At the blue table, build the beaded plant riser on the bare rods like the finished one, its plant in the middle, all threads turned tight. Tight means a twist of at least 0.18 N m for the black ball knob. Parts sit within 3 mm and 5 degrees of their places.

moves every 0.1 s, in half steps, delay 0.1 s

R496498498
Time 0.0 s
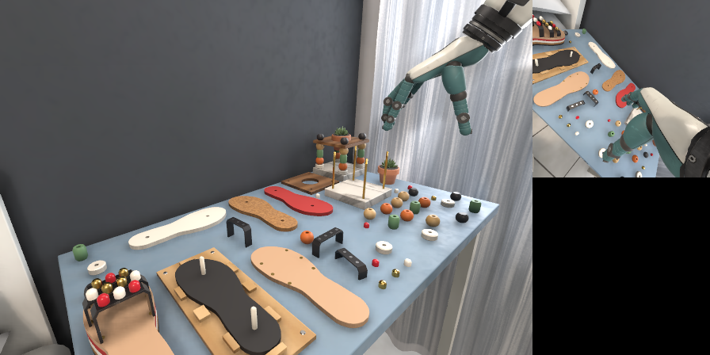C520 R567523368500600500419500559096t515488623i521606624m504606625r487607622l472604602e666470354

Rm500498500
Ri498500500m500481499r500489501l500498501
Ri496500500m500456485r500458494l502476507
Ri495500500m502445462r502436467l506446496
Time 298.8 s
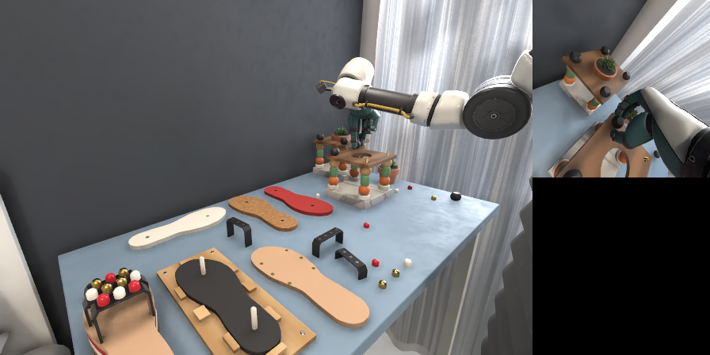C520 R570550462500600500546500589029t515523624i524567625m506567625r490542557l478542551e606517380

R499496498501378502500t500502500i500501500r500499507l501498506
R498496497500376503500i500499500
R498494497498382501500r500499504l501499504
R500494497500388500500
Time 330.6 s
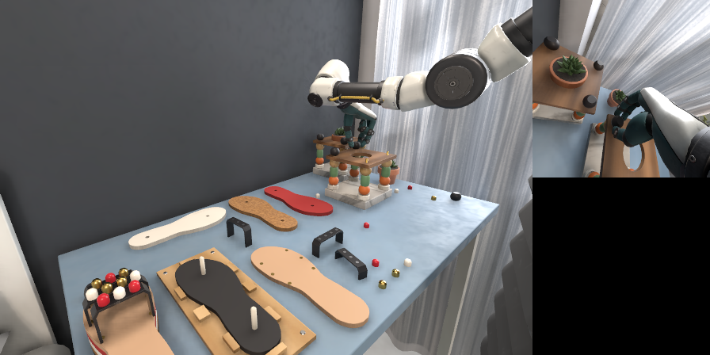C520 R569550462500600501594500533018t514530624i524563626m506562625r490543556l478542551e591504387

R502498499498452501500t500497500i500503500m500504500r500500501
R502498499500420500500t499497500i500503500
R502498496502398499500
R502496496501386502500
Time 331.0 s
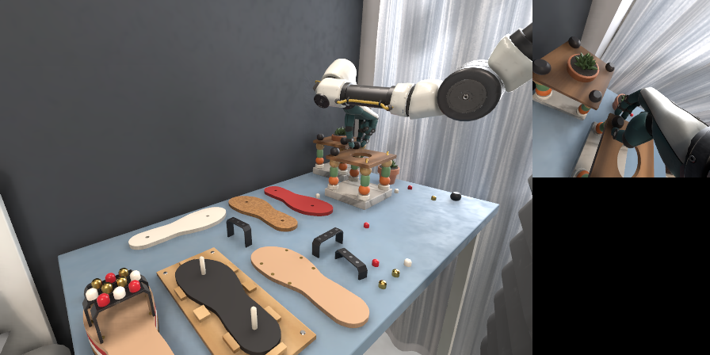C520 R569551462500600499580501561024t515526624i524565625m506566625r490543557l478542552e598511383

R502496499501382502500i500502500m500501500r500498502l500500501
R500496500501380502500t501500500i499501500m500501500r500498504l501498505
R499496498500378500500m500501500r500500504
R499494498500380500500r500500504l500499502
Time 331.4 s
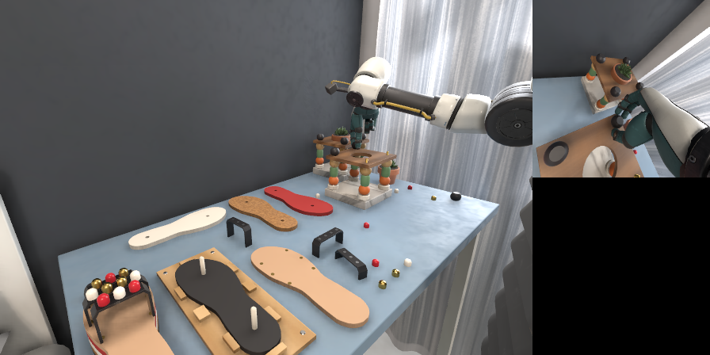C520 R570551462500600500510500600027t514526624i524568625m506567625r490541559l478541554e620521379

R500494497501384502500m500501500r500501503l500500502
R500496497500390503500r500500502l500499502
R499496498500398503500r500500502l501499503
R499496498498404501500
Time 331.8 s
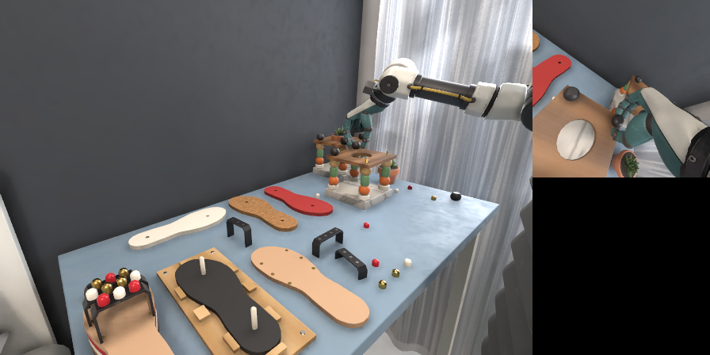C520 R570551462501600501440500580027t515526624i524568625m506568625r490542563l478540557e641515387

R499494498498410501500r500499501
R500494500498410501500r500499501
R500496500498408501500
R500496500498410501500
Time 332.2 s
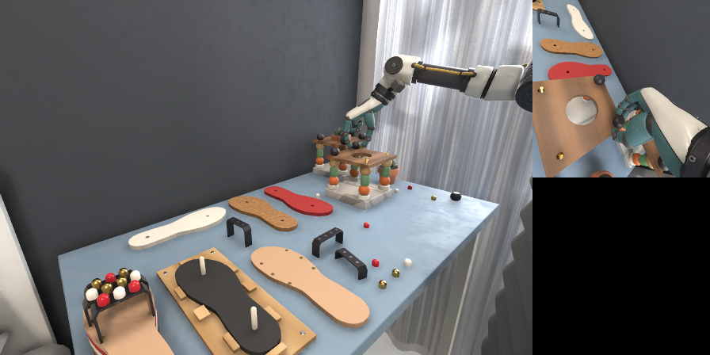C520 R570551462501600501402501518027t515526624i524568625m506568625r490541565l479539560e642507397

R499494498498418501500
R498494497501428502500
R498496497501432502500
R499496496500446500500
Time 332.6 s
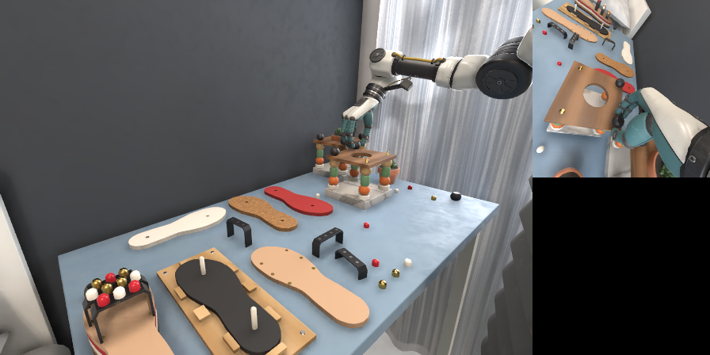C520 R569551463500600500408500460027t515526624i523568625m506568625r490541566l479539560e626499404

R500494493500472500500
hold
R505496496502500499500
hold
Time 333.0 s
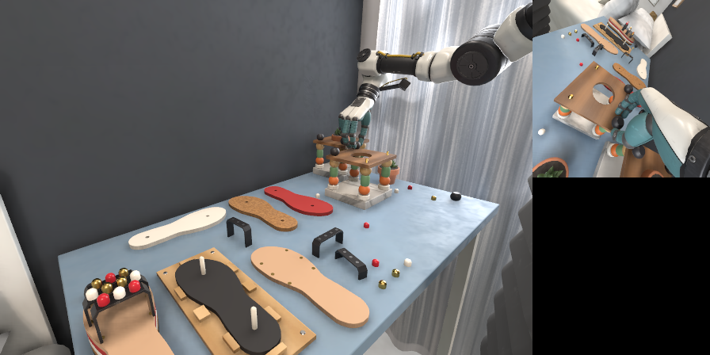C520 R569551462499600500420500439027t515526624i523568625m506568625r490541566l479539560e616494406

hold
R499496496500502500500t500505500i500495500m500495500
R499496496500510500500
R500496497500532500500t500501500i500499500m501500500
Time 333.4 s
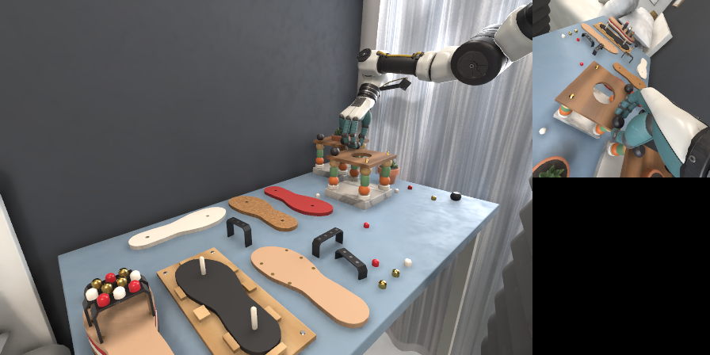C520 R569551462500600500420500440026t515526624i523567625m506567625r490541566l479539560e615493406

R502496496500556500500t501510497i499497498m500498498r500500499l500500499
R504496495500568500500t502521493i499492497m500493496r500500497l500500497
R502496496500576500500t503526490i498487496m499488495l501500497
R499496496500584500500t505530487i498484494m499485494r500500497
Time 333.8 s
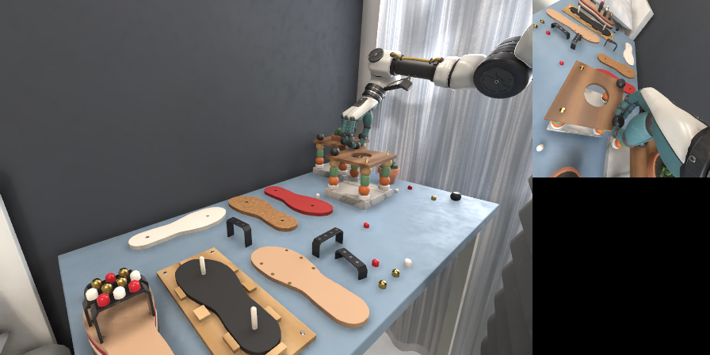C520 R570551462500600500405500469019t514531623i523565625m506565624r490541564l479539559e629501403

R499496496501592502500t505530487i497483494r499500497l501501497
R498496497501592502500i497482494m500485494
R499496498500592500500t504528488i498484494m500486494r500500497
R499496498500592500500t504524491i498486496m500488496r500501497l500500498
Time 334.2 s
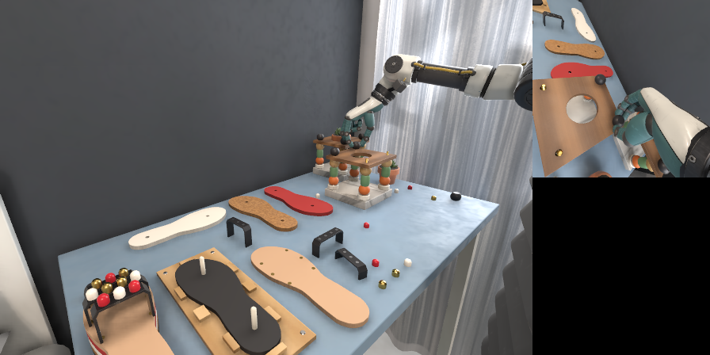C520 R570551462500600500402500522016t514533623i523564625m506564624r490541561l479539555e644508395

R499496498500598500500t503520493i498489497m500491497l500500498
R499496498500604500500t503516495i498491498m500493498r500501497l500500498
R500498500500612500500t502512497i499493498m500495498l500501498
R500498500499618498500t502509497i499495498m500496498r500501498
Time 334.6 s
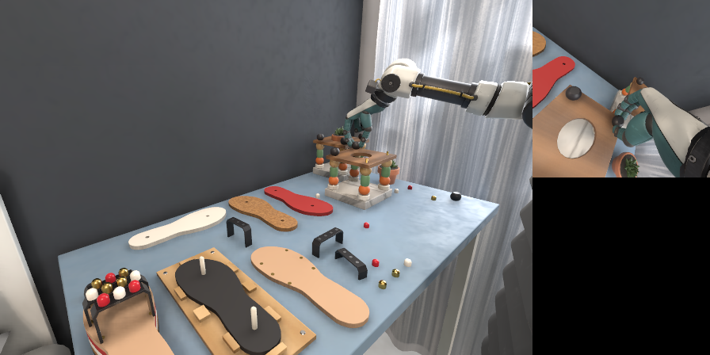C520 R569550462499600500445500583017t515532624i524564625m506564625r490541558l479540553e639517385

R502498499500622497500t502507499i499496499m500498499
R500498497500622497500t501506499r499502499l500501499
R500496497500620497500t501511497i499494498m500496499r499501500l500501500
R502496499499620498500t501513496i498493498m499495498
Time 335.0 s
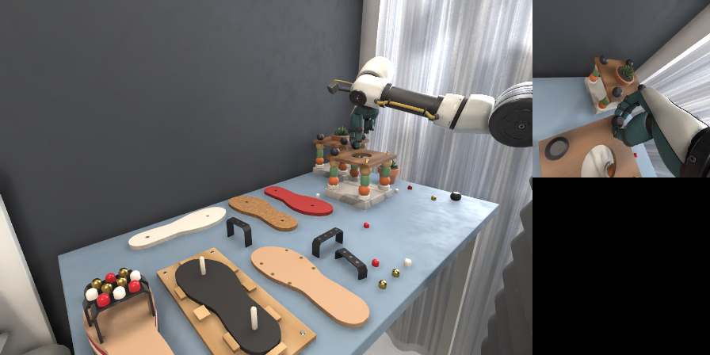C520 R569551462499600500525500597019t515530624i524564625m507564624r490542556l478541551e616520379

R502496499499612498500i498492498m499494498
R502496499500604497500
R502496496500578497500
R504496495502538499500t503513497
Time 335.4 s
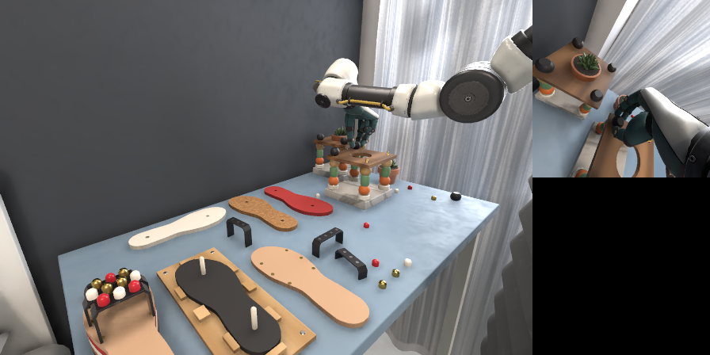C520 R569551462500600500587500549018t514530624i523563625m506563624r490543556l478542551e595508385

R504496495i499494498m500496499
Rt503512497
Rt502511497i499495498m501498499
Rt501507498i500497499m500499499
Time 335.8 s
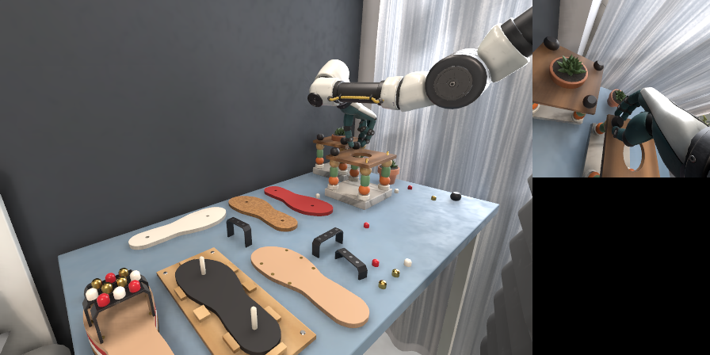C520 R569550462500600501594500533018t515530624i523563625m506562625r490543556l478542551e591504387

R502496496500496500500t500502500i500499500m500499500
R500498497500486500500t500499500i500501500m499501500
R500498497498456501500t500497500i499503500m500503500
R500498497498426501500t500495500i499506500m500506500
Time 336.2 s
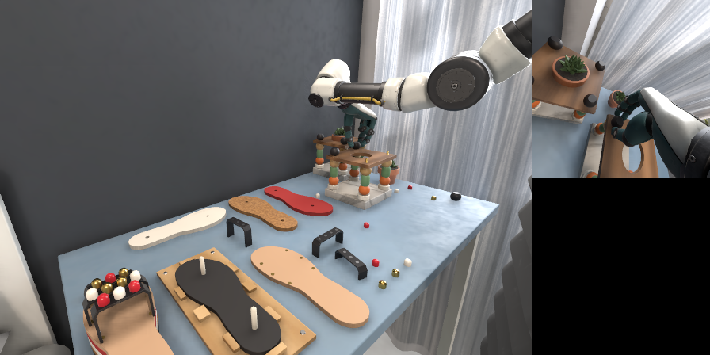C520 R569550462500600500592500540021t515528625i524564625m505563625r490543556l478542551e592505386

R503498498500414500500t500495500i500506500m500507501r500500503l500500503
R502498499503410500500m500504501r500499504l501498505
R500498497501410502500t500499500i500501500r500498507l500499503
R499498496500418500500m501500500l501498505
